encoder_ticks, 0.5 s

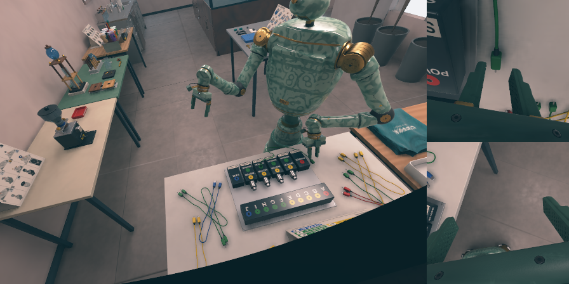R joints 38 4 8 101 123 148 112, 541 -309 309, 42 0 -91, 0 -100 0, 110. L joints -9 43 -49 123 32 -112 150, 213 270 40, 23 32 -92, -81 58 0, 31. Torso joints 484. Base. Camera 1033 443 985, -40 -55 -73, -71 69 -13
2485,2098,2142,3194,3442,3733,3319,110,1947,2532,1490,3451,2413,772,3749,31,484,0,0,2048

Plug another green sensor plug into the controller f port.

2485,2098,2142,3193,3442,3732,3319,110,1961,2531,1482,3420,2400,810,3730,31,484,0,0,2048
